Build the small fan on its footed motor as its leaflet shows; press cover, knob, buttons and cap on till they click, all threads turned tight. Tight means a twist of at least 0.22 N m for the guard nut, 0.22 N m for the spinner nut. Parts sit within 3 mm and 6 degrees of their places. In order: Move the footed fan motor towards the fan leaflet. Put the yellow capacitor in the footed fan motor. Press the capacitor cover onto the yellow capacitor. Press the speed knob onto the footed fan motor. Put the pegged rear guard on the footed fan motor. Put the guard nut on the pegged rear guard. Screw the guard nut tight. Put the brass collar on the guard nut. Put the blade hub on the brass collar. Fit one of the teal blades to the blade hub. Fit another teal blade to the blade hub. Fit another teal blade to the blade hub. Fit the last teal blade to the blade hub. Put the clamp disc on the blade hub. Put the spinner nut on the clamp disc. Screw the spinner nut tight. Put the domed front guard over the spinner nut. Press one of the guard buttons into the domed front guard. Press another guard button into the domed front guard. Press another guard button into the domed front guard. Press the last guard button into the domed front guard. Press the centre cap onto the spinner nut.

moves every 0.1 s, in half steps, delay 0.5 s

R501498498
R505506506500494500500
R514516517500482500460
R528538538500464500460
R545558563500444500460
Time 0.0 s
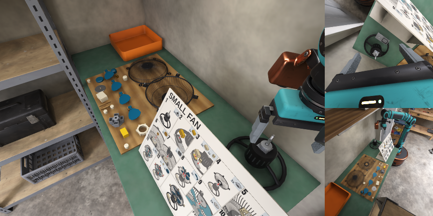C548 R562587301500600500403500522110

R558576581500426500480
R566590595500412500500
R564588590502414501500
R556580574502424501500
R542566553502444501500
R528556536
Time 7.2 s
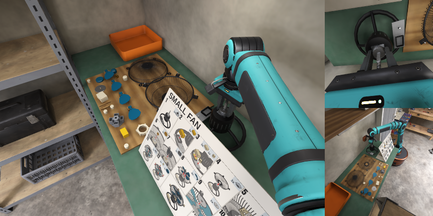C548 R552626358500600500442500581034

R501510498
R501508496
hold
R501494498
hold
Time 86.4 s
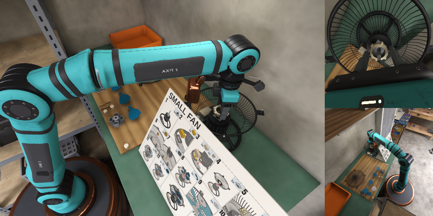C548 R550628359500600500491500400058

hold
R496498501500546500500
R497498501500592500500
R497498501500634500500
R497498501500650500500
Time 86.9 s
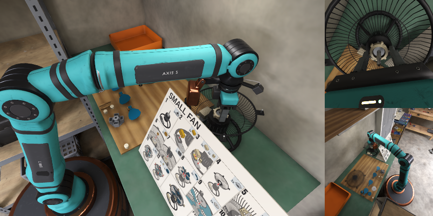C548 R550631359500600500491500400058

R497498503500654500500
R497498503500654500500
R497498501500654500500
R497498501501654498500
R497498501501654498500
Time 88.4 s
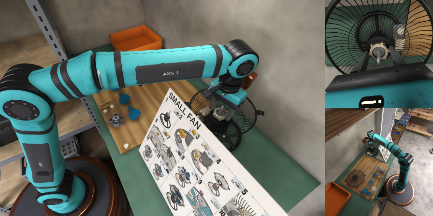C548 R550631359499600500443500582058

R498498499500656500500
R497498501498656499500
R497498501500656500500
R497498501500654500500
R497498501500654500500
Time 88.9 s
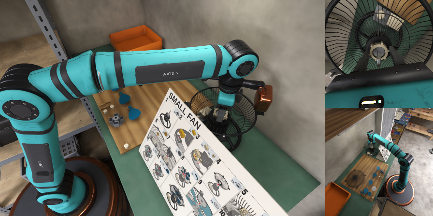C548 R550631359500600500543500590058

R496498501500654500500
R496498501500646500500
R496498501500608500500
R496498501500562500500
hold
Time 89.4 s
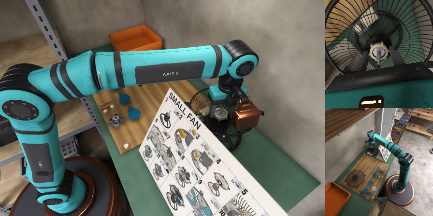C548 R550631359500600500600500508058

hold
hold
hold
R497496501
hold
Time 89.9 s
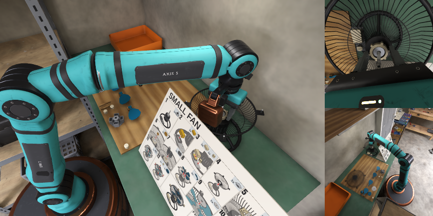C548 R550631359500600500571500429058

hold
hold
R497496501500500500510
R497496501500500500509
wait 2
R496498499500482500500
R496498499500440500500
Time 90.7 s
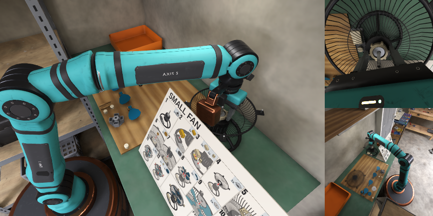C548 R550631359500600500568500427058

R496498501500396500500
R497498501498364499500
R497498501498352499500
R497498501498348499500
R497498501500348500500
R497498501500346500500
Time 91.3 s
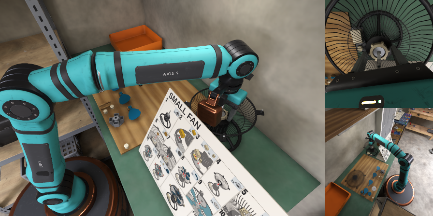C548 R550631359500600500574500433067

R498496499500346500500
R496496499501346498500
R496496499501348498500
R496496501500348500500
R497498501500348500500
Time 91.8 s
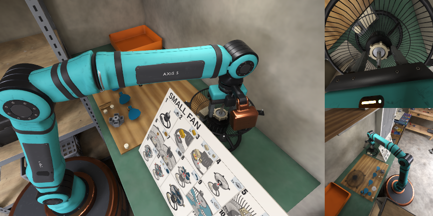C548 R550632359500600500597501522067

R497498501500346500500
R498498499500346500500
R498496499500346500500
R498496499500348500500
R497496501500348500500
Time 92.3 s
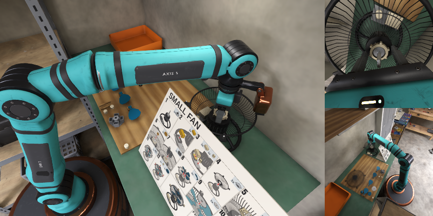C548 R550631359500600500530500595067

R497498501500348500500
R497498501500346500500
R497498501499346502500
R497496501499346502500
R497496501499348502500
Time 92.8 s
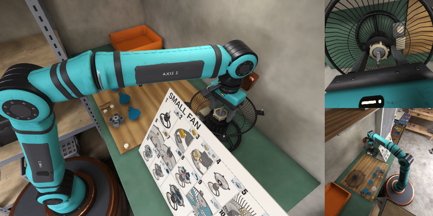C548 R550632359500600500433500574067

R497496501500348500500
R498498499500348500500
R498498499500358500500
R497498501500398500500
R497496501498442499500
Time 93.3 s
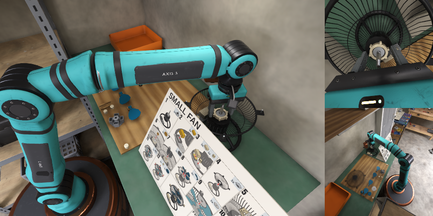C548 R550632359500600500402500480067

hold
hold
hold
R497498501500500500460
R497498501500500500460
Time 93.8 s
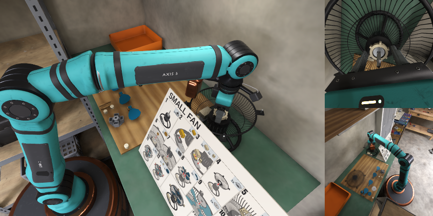C548 R550632359500600501462501408067

R497498501500500500460
R497498501500500500490
R497498501500500500490
R497498501500530500490
R497498501500574500500
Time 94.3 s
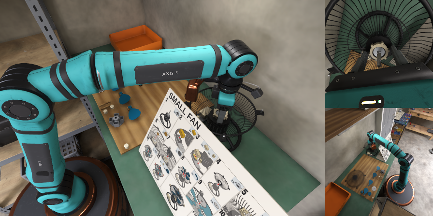C548 R550631359500600500471500404066

R497498501500616500500
R497498501502640501500
R497498501502650501500
R497498501502652501500
R497498501501654498500
R497498501501654498500
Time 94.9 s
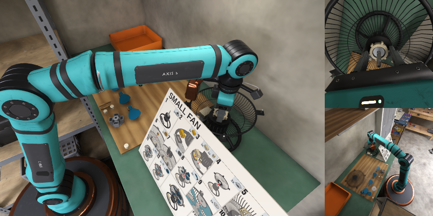C548 R550631359500600500460500408058

R497498501501654498500
R499498502501652498500
R499498502501652498500
R499498502501652498500
R500498500501654498500
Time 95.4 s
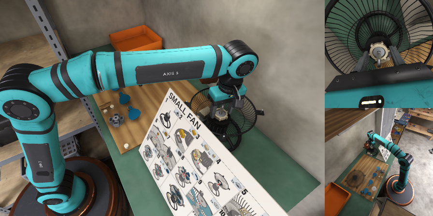C548 R550632359500600500402500483058

R500498500501654498500
R498498499501654498500
R498498499499652497500
R498498499499652497500
R498498499499652497500
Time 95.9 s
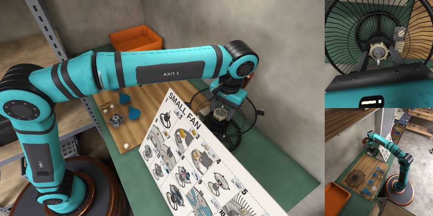C548 R550632359499600500435500576058

R498498499499654497500
R498498499498654499500
R498498499500654500500
R498498499500654500500
R498498499500654500500
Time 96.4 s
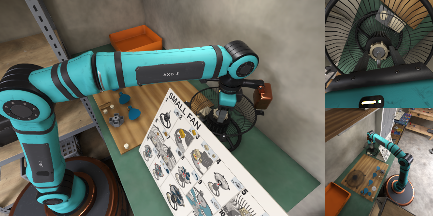C548 R550632359499600500533500595058

R497498501500652500500
R497498501500652500500
R497498501500632500500
R497498501500590500500
hold
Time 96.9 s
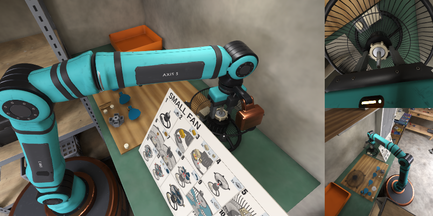C548 R550632359500600500598500520058

hold
hold
hold
R498498499500500500510
R498498499500500500509
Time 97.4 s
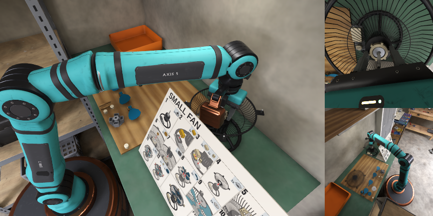C548 R550632359500600500573500432058

hold
hold
R496496501500494500500
R496496501500458500500
R497498501500414500500
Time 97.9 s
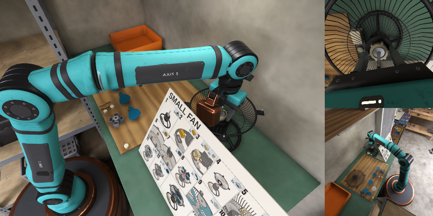C548 R550632359500600500568500427061

R497498501500374500500
R497498501498356499500
R497496501499348497500
R497496501501346498500
R497496501500346500500
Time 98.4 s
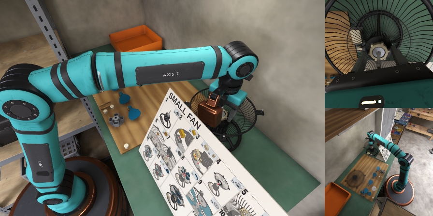C548 R550632359500600500575500434067

R498498499500348500500
R498498499500348500500
R496496499500348500500
R496496501501346498500
R496496501501346498500
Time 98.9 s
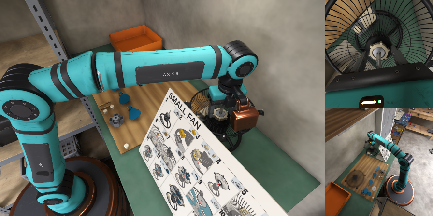C548 R550632359500600500597500525067

R497498501501346498500
R498498499500348500500
R498498499500348500500
R498496499500348500500
R497496501500346500500
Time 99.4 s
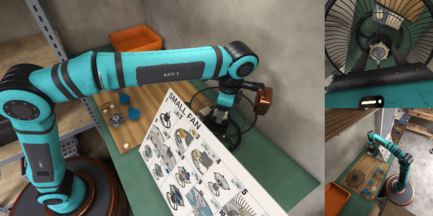C548 R550632359500600500528500596067

R497496501500346500500
R497498501500346500500
R497498501500348500500
R497498501500348500500
R497496501499348502500
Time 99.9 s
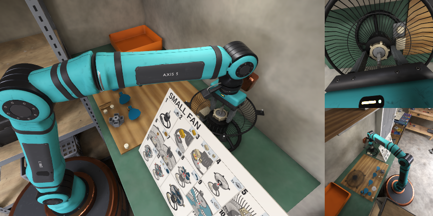C548 R550632359500600500432500573067

R497496501499346502500
R497496501497346501500
R497498501500348500500
R497498501500380500500
R498498499500426500500
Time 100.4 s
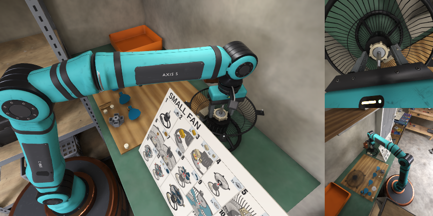C548 R550632359501600500402501478067

hold
hold
hold
hold
R497496501500500500460
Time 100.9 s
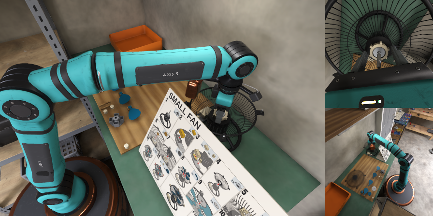C548 R550632359500600500463500407067

R497496501500500500460
R497496501500500500490
R497496501500500500490
R497496501500514500490
R497496501500554500500
R497496501500600500500
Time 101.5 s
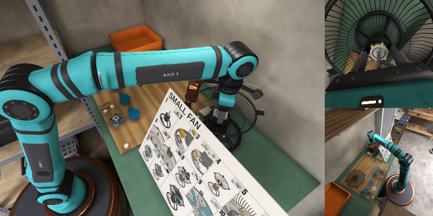C548 R550632359500600500471500404059

R497498501500632500500
R497498501500648500500
R497498501500652500500
R497498501500652500500
R497498501501652498500
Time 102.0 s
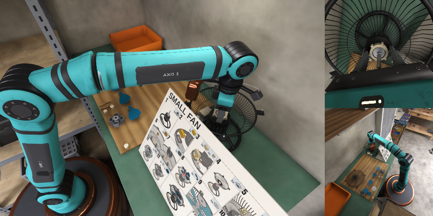C548 R550632359500600500458500409058

R497498501501652498500
R497498501501654498500
R499498502501654498500
R499498502501654498500
R499498502501654498500
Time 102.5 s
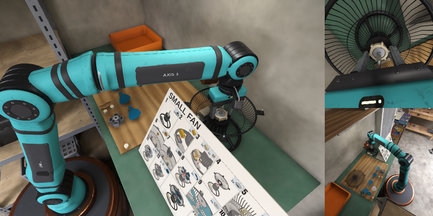C548 R550632359500600500401500485058

R499498502501654498500
R499498502501652498500
R499498502501652498500
R499498502500652500500
R500498500500654500500
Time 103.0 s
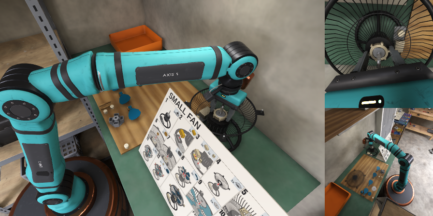C548 R550632359500600500437500578058

R500498500500654500500
R500498500500654500500
R500498500500654500500
R500498500498652499500
R498498499498652499500
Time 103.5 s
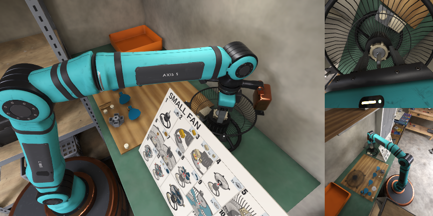C548 R550633359500600500534500594058

R498498499500652500500
R498498499500654500500
R498498499500646500500
R498498499500608500500
hold
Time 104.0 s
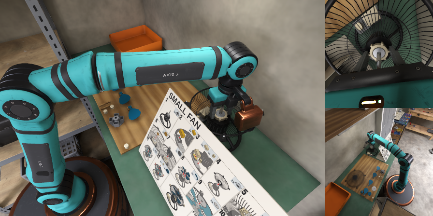C548 R550633359500600500598500518058

hold
hold
hold
hold
R498498499500502500510
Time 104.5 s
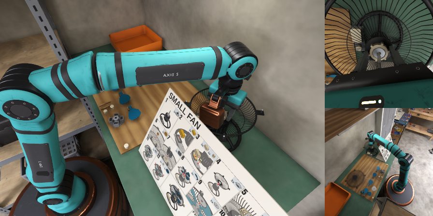C548 R550633359500600500573500431058

R498498499500502500509
hold
hold
R496496501498474499500
R496496501498432499500
R496496501500390500500
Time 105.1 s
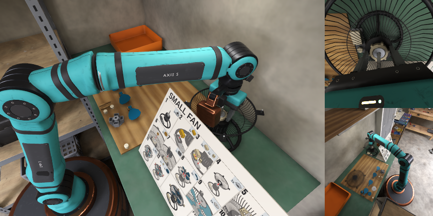C548 R550633359500600500569500427064

R497496501500364500500
R497496501500354500500
R497498501500350500500
R497498501500350500500
R498498499500350500500
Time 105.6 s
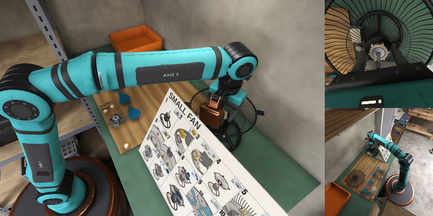C548 R550633359500600500580500440067

R498496499501350498500
R496496499501350498500
R496496501501350498500
R496496501500350500500
R497498501500350500500
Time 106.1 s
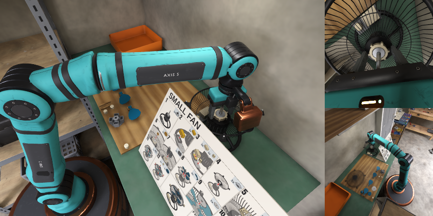C548 R550633359499600500594501534067

R498498499500350500500
R498498499500350500500
R498496499500350500500
R497496501500350500500
R497496501500350500500
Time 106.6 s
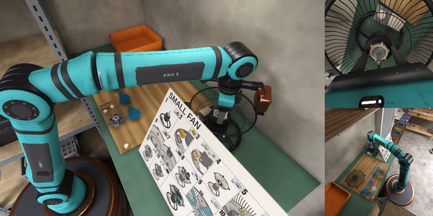C548 R550633359500600500520500598067

R497498501500374500500
R497498501500418500500
hold
hold
hold
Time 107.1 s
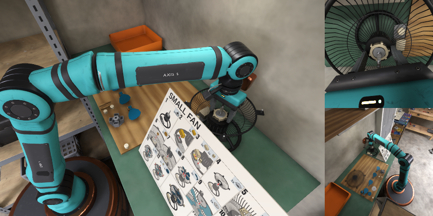C548 R550633359500600499427500569067

R498496499
R498496499500500500460
R498496499500500500460
R497496501500500500460
R497498501500500500490
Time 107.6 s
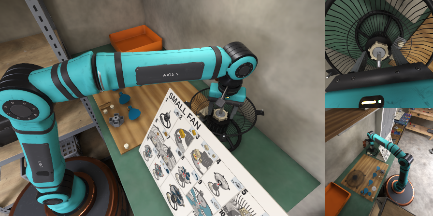C548 R550633359500600500404500529067

R497498501500508500490
R497498501500544500490
R497498501500586500500
R497498501501622498500
R500498500501638498500
R500498500501642498500
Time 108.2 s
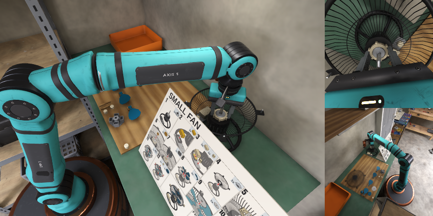C548 R550633359500600500404500529049

R500498500501644498500
R498498499501644498500
R498498499501646498500
R498498499501646498500
R498498499501646498500
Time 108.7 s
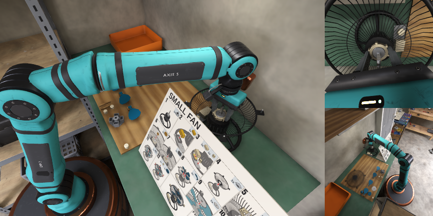C548 R550633359500600500440500580049

R498498499501646498500
R499498497501644498500
R499498497501644498500
R499498497501640498500
R496498499499622497500
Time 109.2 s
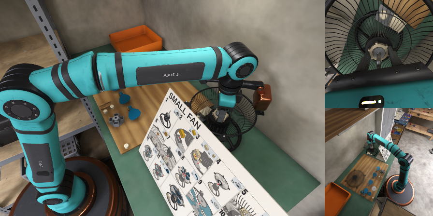C548 R550633359499600500533500594049

R496498499499598497500
R496498499498578499500
R497498497498564499500
R497498497498544499500
hold
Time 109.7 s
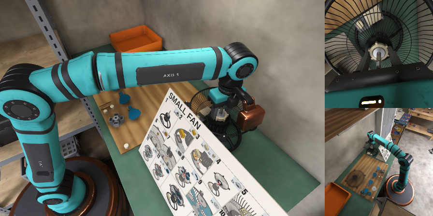C548 R550633359499600500597500526049

hold
hold
hold
R497496501500500500500
hold
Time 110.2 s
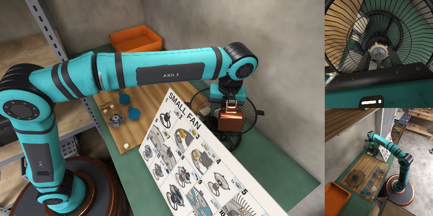C548 R550633359500600500598500478049

hold
hold
R498496499500500500518
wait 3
R496498501
hold
